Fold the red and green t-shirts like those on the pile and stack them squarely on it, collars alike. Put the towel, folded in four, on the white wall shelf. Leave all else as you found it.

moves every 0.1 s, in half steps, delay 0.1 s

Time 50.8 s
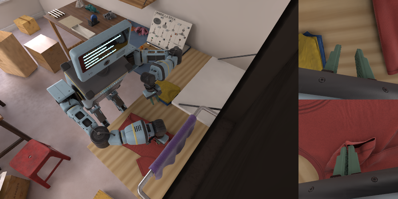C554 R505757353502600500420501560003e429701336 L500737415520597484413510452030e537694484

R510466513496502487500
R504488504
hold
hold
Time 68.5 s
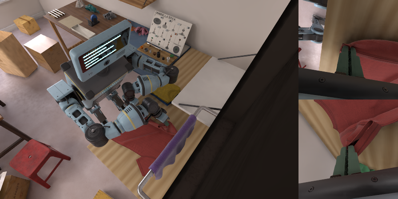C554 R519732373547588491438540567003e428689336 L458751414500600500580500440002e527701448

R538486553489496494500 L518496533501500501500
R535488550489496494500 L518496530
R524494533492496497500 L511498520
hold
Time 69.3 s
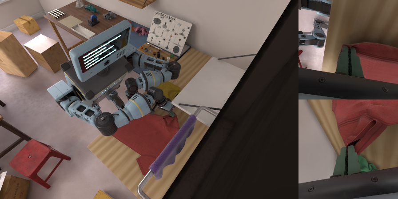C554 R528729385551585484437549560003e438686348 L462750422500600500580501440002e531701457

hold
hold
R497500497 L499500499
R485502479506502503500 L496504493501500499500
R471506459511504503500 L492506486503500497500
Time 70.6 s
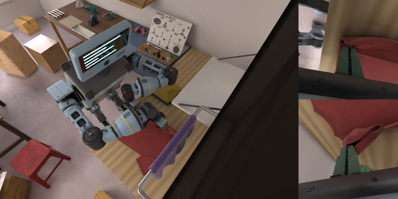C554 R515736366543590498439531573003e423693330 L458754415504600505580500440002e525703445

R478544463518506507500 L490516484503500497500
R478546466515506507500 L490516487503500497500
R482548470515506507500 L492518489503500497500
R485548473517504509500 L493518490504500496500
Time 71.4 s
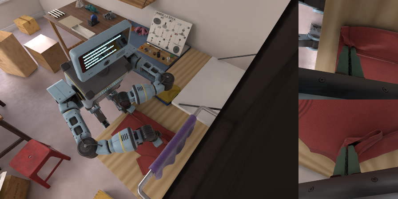C554 R507756353533593519444503583003e414707324 L454762409509599512580500440002e519707436

R496532490511502506500 L497510494
hold
hold
hold
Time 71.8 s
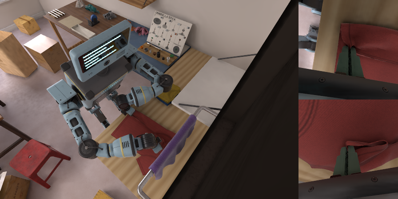C554 R506763350529592526446494584003e413711325 L453764408511598514580500440002e517708434

hold
R497500497 L494500497
R494500494500500500513 L490500496500500500511
L490500496
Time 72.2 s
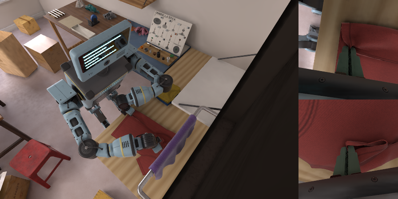C554 R505763350529592525446494584004e413711324 L452764408511599514580500440002e517708433

R497500497500500500520 L493500499500500500519
L493500504
L491498506
R500498500 Le499490496
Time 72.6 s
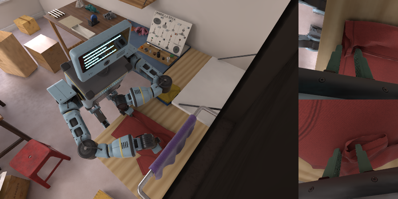C554 R505763349529592525446494584030e412711324 L451764408511598514580500440026e516708432

R500494497 L497494500
R496476493 L496476496
R492460489 L494460494
R492468491 L496470496
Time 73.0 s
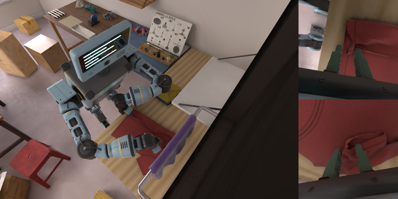C554 R504761349529592525446494584030e412710323 L450762408511599514580500440026e515706431

L499490499
R500500500
hold
R497496497499502501500 L499496496
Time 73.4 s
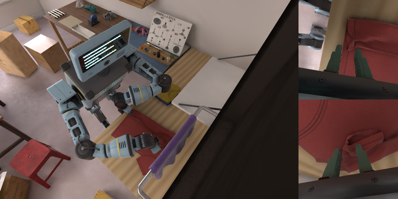C554 R503757347529592525446494584030e411709322 L449758407511598514580500440026e515704430

R483474477494502508500 L492474483494500506500
R469452457489502514500 L483452469487500510500
R462448447484504518500 L476452459486500511500
R458462449486504520500 L472462454486500511500
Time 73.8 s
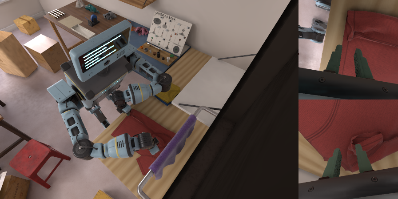C554 R499750341523595519447496585030e410704321 L447751403506600508580500440026e515701430

R458478446487506518500 L472478452489500508500
R461492446488506517500 L471492450491498506500
R460504447490504513500 L467504446
R458512446491504511500 L464510443499496501500
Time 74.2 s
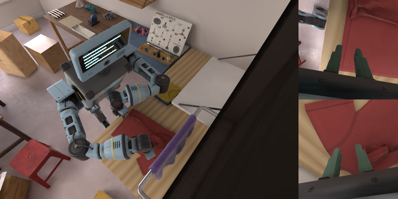C554 R490746330511599509451497587030e408698320 L441747392500600500581500441026e511700426

R458520446491504511500 L461518440
R461530446491506511500 L458526437500496500500
R460542447491506511500 L456540434
R461548449491504508500e477510491 L457544436499496501500
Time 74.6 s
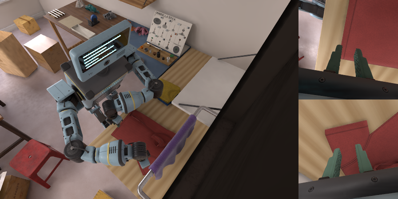C554 R482752318503600503455499589030e403698317 L432752379500600501582500443026e501702417

R475532469496502504500e486506494 L474530462
R490512490e497502497 L490510487
hold
hold
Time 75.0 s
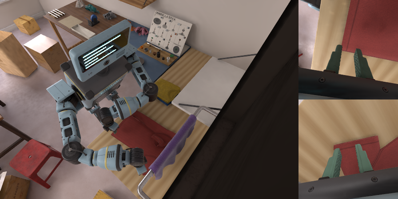C554 R477757312500600500456500590030e400700316 L427757372500600501583501444026e492704413

hold
hold
R507512499 L500514492
R513526499 L500526483499498499500
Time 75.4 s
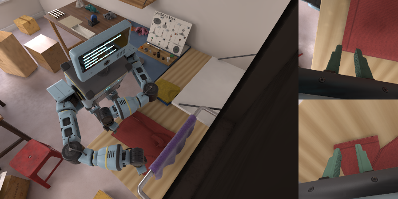C554 R477757312500600500456500590030e400700316 L427757372500600500583500444026e493704413

R514532497 L499530482
R513528496499500501500 L497526483500498500500
R507518499 L499516490500498500500
L501506496
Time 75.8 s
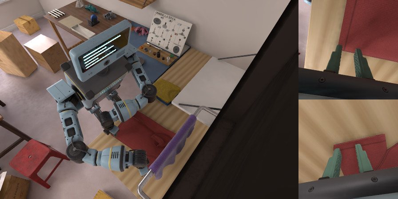C554 R480764312500600500456500590030e403702318 L427763368500600500584500446026e490707412

R500500500
L500500500
hold
R500504500 L500504500
R500510500 L500508500
R500512500 L500512500
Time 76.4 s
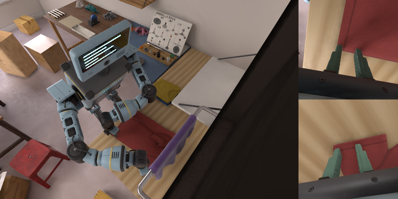C554 R480764312500600499456501590030e403703318 L427764368500600500584500446026e490707412

R500512500 L500512500
R500510500 L500510500
R500508500 L500506500
hold
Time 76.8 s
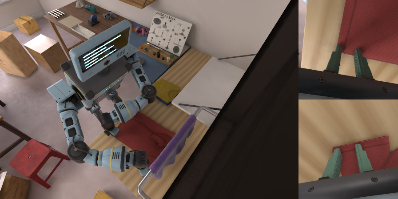C554 R480766312500600499456500590030e403704318 L427766368500600500584500446026e490709412

R500498500 L500500500
hold
hold
hold
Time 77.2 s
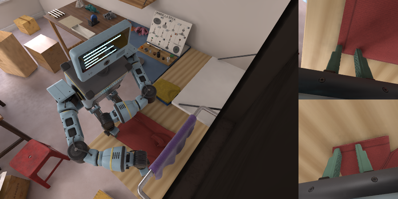C554 R480767312500600499456500590030e403704318 L427766368500600500584500446026e490709412

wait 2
R500502500 L500502500
R500504500 L500504500
R500508500
R500508500 L500504500
R500508500 L500506500
hold
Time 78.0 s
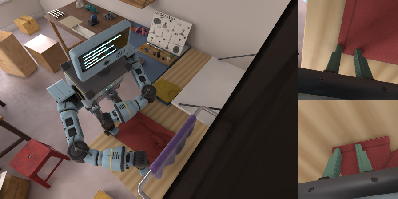C554 R480767312500600499456501590030e404704318 L427766368500600500584500446025e490709412

R500508500500500500490 L501506499500500500492
R500508500500500500490
R499508499500500500492 L506506497500500500496
hold
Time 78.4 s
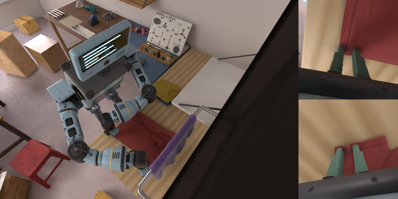C554 R480767312500600499456501590016e404704318 L427766368500600500584500446014e490709412

R500508497501500501495 L507506496499500499495
hold
R500508500500500500496 L507506496501500499497
L507506496
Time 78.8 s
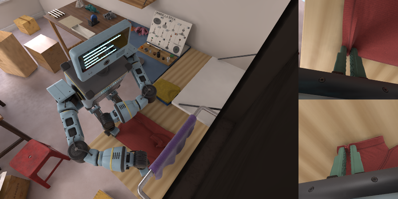C554 R480767312500600500456500590005e404704318 L427766367500600500584500445005e490709412

L507506496
hold
L506506497
hold
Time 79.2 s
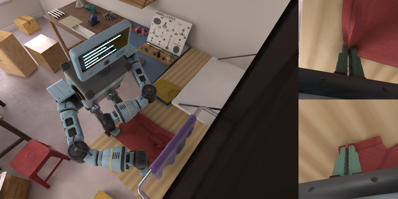C554 R480767312500600500456500590005e404704318 L428766367500600500584500445005e490709412

hold
L504506499
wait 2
R500490500496494496500 L503496500496498501500
R503470503489488491500 L504486501491498506500
R508456509486484489500 L504478504490500507500
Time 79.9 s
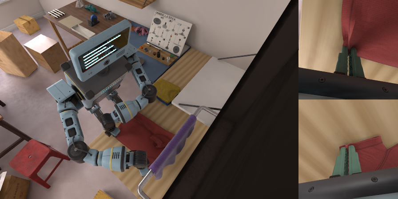C554 R480766312501600498454502589005e403704318 L428766367500600499584500446004e491708413

R511454514485484487500 L504476507491500506500
R513456519485484490500 L506476509491500506500
R515456521486484491500 L508478511491500506500
R519458529486482491500 L508480514493500507500
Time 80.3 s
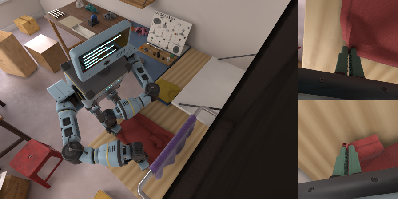C554 R482757315510599488445516582004e399699316 L430761368495600492584500446004e496707415

R521462533486482491500 L510480516493500507500
R525466537486484494500 L510482518493500507500
R528468540486484494500 L513484519491500506500
R528470543486484497500 L514486520491500506500
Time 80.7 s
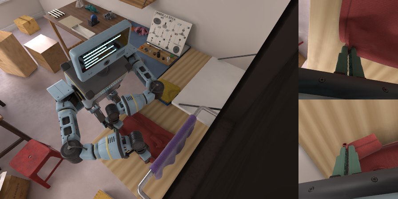C554 R487748322518596479436528572004e401695316 L432757371490599486584501446004e503707420

R529474544487484498500 L514488523494500506500
R533476548487484498500 L514490523494500506500
R535482550489484500500 L514492523493500507500
R533486551490484501500 L515492524491500506500
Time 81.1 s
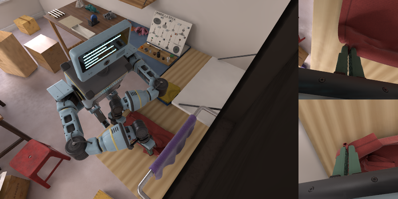C554 R493742331523593472429536560004e408692320 L435754376486597481584501446004e509707425

R533488551490484501500 L517494526491500506500
R535494553489484503500 L515498527493500507500
R535498553490484504500 L514500526493500507500
R535504553493486507500 L515502524491500506500
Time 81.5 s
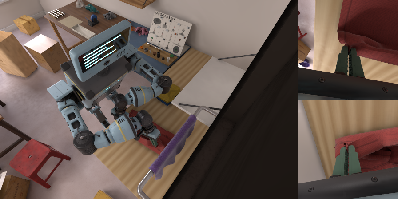C554 R500740343526591468421539548004e417689326 L438753381482595475584502446004e516709432

R532508550493486507500 L515506524491500506500
R531512548493484507500 L515508524493500507500
R531514546494484508500 L514508523493500507500
R529520544494486508500 L514510520491502506500
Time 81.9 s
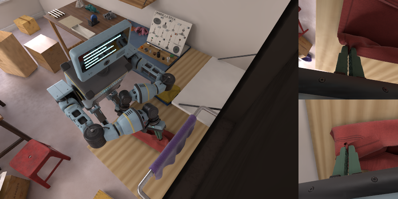C554 R507742354525590465415537536004e427689334 L441754387477592469584502446004e521712441

R526524541493486507500 L514514520493502504500
R525528537493484507500 L513516519493500504500
R522530534494484508500 L510516516493500507500
R519534529494486508500 L508518514493500507500
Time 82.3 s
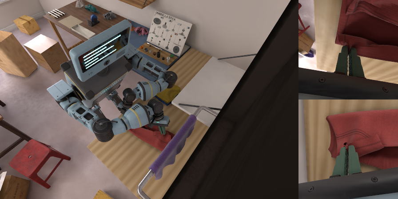C554 R513746363523590464409534524004e435691343 L444756391474589463584502445004e525716450

R517536526493486507500 L507520513491500506500
R514538523494486506500 L507522510491500506500
R511540517494484508500 L506522509493500507500e508518537
R507542510494484508500 L503522506493500507500e507514533
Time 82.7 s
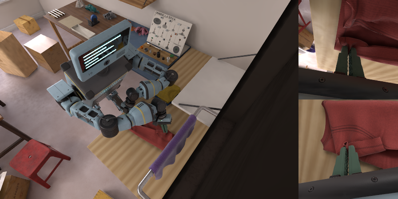C554 R517754369522590462405529513004e439695350 L446761394469585458584503445004e528721458

R504540507494486508500 L501520504491500506500e501518530
R503526503 L501514501
hold
hold
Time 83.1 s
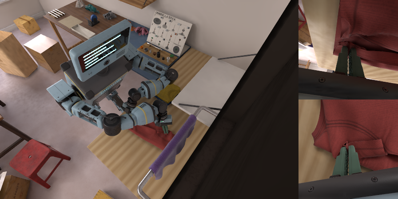C554 R518762370521589460403524503004e441698354 L446764394466581453583503445004e528724464

hold
R490476487501504499500 L497498497
R483452474501508496500 L494488491
R481442466503512494500 L492482486
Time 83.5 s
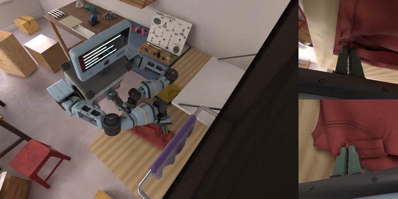C554 R518760370521589460403524504004e441697352 L446763394466582453583503445004e528724464

R479446467503512494500 L490478484
R478452466503512494500 L492478486501500501500
R476456464503512494500 L490480484
R476458462503514494500 L489482483
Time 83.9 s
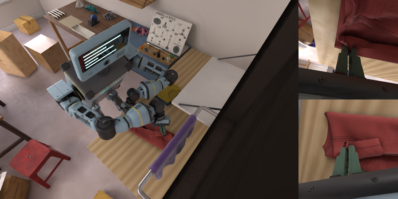C554 R513749362521589461405528513004e435691344 L444759391466582454584504445004e528722459

R478460460506516494500 L489484483
R478462460506518494500 L489484480
R475464457506520494500 L488484479
R475468454506520494500 L488486479
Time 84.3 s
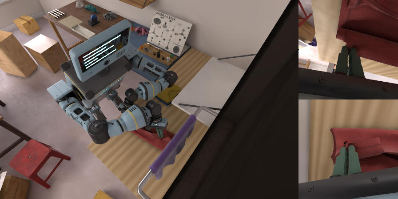C554 R508740354521590461409532525004e429687337 L442755388466582454584504445004e526720454

R477472453506520494500e468480473 L486488477
R474482453506518494500 L486494477
R472492452506516497500 L485498476e486494472
R469502449506514500500 L483502474e485494470
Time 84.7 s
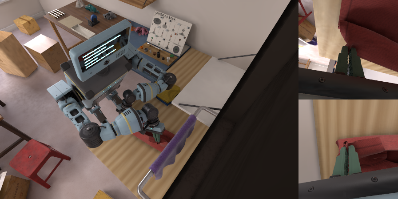C554 R503734344519591462415534539004e422683331 L439753383466582454584504445004e523719448

R468504447506512503500 L482504473
R465510447506512503500 L481506471
R467514452506510503500 L482508473
R478510469504506501500 L489506483
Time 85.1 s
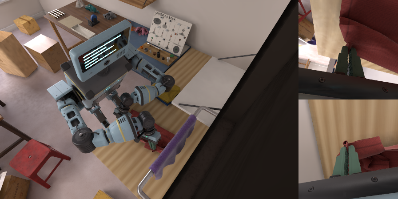C554 R496735332515592465419532549004e415685325 L435754377466582454583504445004e520719441

L497504494
R501500501
hold
hold
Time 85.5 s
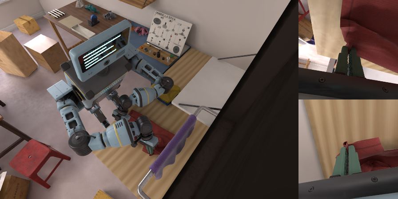C554 R493736328513593466420530552004e412685323 L434755375466582454584504445004e518720440

hold
hold
R500500500
hold
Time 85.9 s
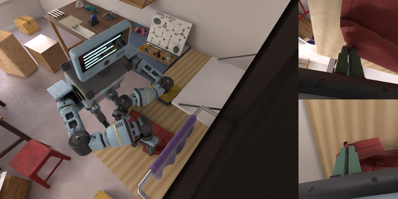C554 R493736328513593466420530552004e412685323 L434755375466582454584504445004e518720440

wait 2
R508502511494496506500 L503498506497500503500
R517502523490492510500 L506496511494500506500
R522504531489490511500 L510496516491502506500
R521506530490490513500 L510498516491502506500
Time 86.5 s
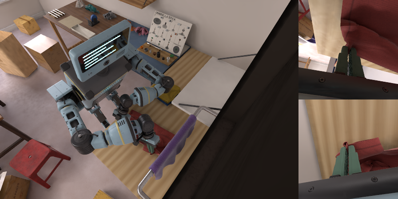C554 R495737331511592463417529548004e416685325 L434754376464580452583505445004e520721442

R521508530490490513500 L508500514491500506500
R522510531489488511500 L510500516491500506500
R522514534490488513500 L511502517493500507500
R525518537491488511500 L513504519493500507500
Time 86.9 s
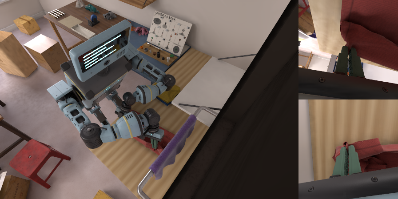C554 R499738337506590456411525539004e424685333 L437754379461575447583504444004e523723449

R526526538494488511500 L513508519491500506500
R525534537493488513500 L514510520493500504500
R524536536493488513500 L511512520494500506500
R522536534493486513500 L511512517494500506500e509508538
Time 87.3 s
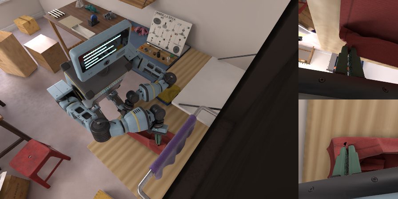C554 R505744345502587451406518529004e433687342 L439755383457571443583505444004e525727459

R519540531494486511500 L508514517496500504500
R517544528494486511500 L507514516494500503500
R514546526496486510500 L505516514494500503500
R512544524497488511500 L507516513496500504500
